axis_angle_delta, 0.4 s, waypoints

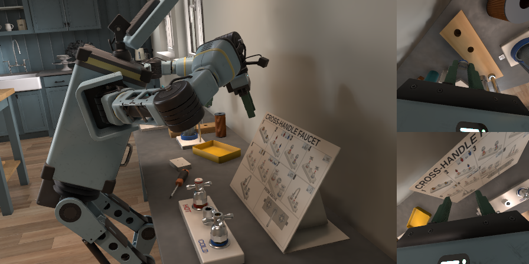R 465 -354 307, 29 -7 -96, -39 -92 -5, 56. L 551 496 150, -10 14 -98, -80 -60 0, 23. Base. Camera 72 -1347 570, 21 93 -29, 97 -24 -7

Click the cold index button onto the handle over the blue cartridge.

right position: 0.1 0.1 0.0
left position: 0.0 0.0 0.0; rotation: 0.03 0.72 -0.70 0.6; gripper: 0.0
base: -0.7 -6.6 0.0
